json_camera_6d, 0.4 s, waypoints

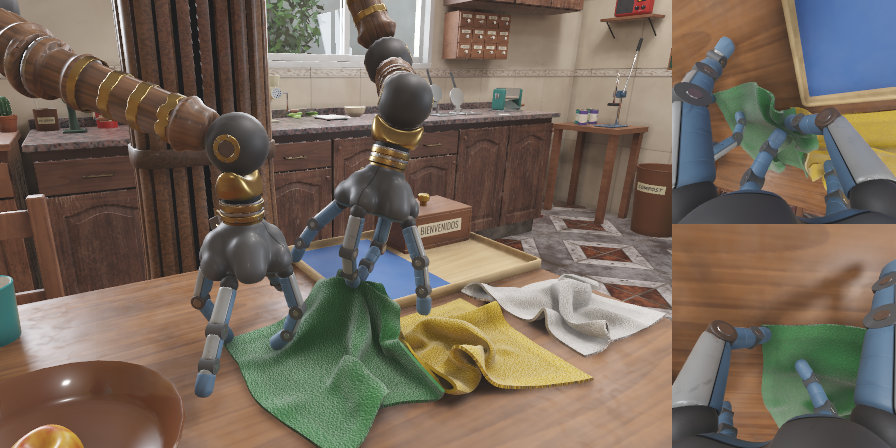R -126 165 690, 1 95 31, 98 6 -20, 58, tips 0 -38 179, 144 0 160, 0 39 179, -146 0 158. L 31 86 736, -26 95 15, 46 -2 89, 6, tips 0 15 175, 115 0 177, -3 -11 174, -116 0 177. Base. Camera 389, 0 -95 -30
{"right": {"position": [-0.126, 0.165, 0.690], "rotation": [0.204, -0.302, 0.931, 0.979, 0.058, -0.196], "gripper": 0.058, "thumb": [0.000, -0.038, 0.179], "index": [0.144, 0.000, 0.160], "middle": [0.000, 0.039, 0.179], "ring": [-0.146, 0.000, 0.158]}, "left": {"position": [0.031, 0.086, 0.736], "rotation": [-0.849, -0.298, 0.437, 0.462, -0.016, 0.887], "gripper": 0.006, "thumb": [0.000, 0.015, 0.175], "index": [0.115, 0.000, 0.177], "middle": [-0.003, -0.011, 0.174], "ring": [-0.116, 0.000, 0.177]}, "base": [0.000, 0.000, 0.000]}

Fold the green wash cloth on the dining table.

{"right": {"position": [-0.127, 0.167, 0.690], "rotation": [0.204, -0.302, 0.931, 0.979, 0.058, -0.196], "gripper": 0.046, "thumb": [0.000, -0.033, 0.177], "index": [0.142, 0.000, 0.161], "middle": [0.000, 0.030, 0.176], "ring": [-0.140, 0.000, 0.162]}, "left": {"position": [0.031, 0.085, 0.736], "rotation": [-0.848, -0.298, 0.437, 0.462, -0.016, 0.887], "gripper": 0.000, "thumb": [0.000, 0.009, 0.172], "index": [0.115, 0.000, 0.177], "middle": [0.000, -0.003, 0.169], "ring": [-0.115, 0.000, 0.177]}, "base": [0.000, 0.000, 0.000]}
